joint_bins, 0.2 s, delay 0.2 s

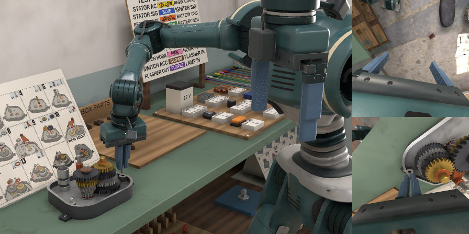R joints 84 45 -103 108 -106 83 -36, 427 -217 72, 3 -18 -98, 98 20 -1, 7. L joints 0 124 13 93 125 -99 10, 363 447 417, 0 0 -100, 0 100 0, 110. Torso joints 455. Base. Camera 696 994 635, -31 -89 -33, -95 33 0

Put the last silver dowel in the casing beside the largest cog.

127 128 127 131 122 127 132 0 128 128 128 128 128 128 128 255 128 128 128 128
